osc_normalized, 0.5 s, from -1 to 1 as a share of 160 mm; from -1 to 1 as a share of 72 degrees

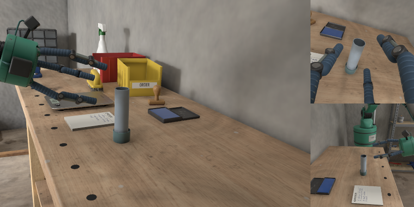R 667 -532 1046, -73 -62 -30, -52 22 83, 81. Camera 350 69 1201, 25 -92 -29, -96 -28 5

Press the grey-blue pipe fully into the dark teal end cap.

[0.012, 0.006, 0.148, 0.026, -0.031, -0.003, -0.26]
